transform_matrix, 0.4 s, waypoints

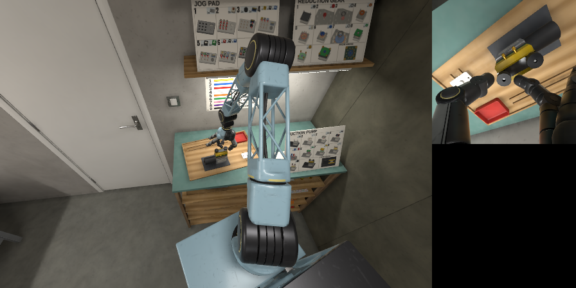R 654 -217 1033, 0 0 -100, 72 69 0, 35, tips 0 -30 176, 30 120 161, 0 28 178, -30 124 157. Camera 10 169 1915, 59 -29 -75, -44 -90 0
matrix: -0.691 0.723 -0.002 0.654 0.723 0.691 -0.004 -0.217 -0.002 -0.004 -1.000 1.033; gripper: 0.035; thumb: 0.000 -0.030 0.176; index: 0.030 0.120 0.161; middle: 0.000 0.028 0.178; ring: -0.030 0.124 0.157

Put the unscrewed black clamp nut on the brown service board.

matrix: 0.140 0.990 -0.002 0.653 0.990 -0.140 0.001 -0.217 0.001 -0.002 -1.000 1.034; thumb: 0.000 -0.031 0.176; index: 0.030 0.124 0.158; middle: 0.000 0.029 0.178; ring: -0.030 0.124 0.158
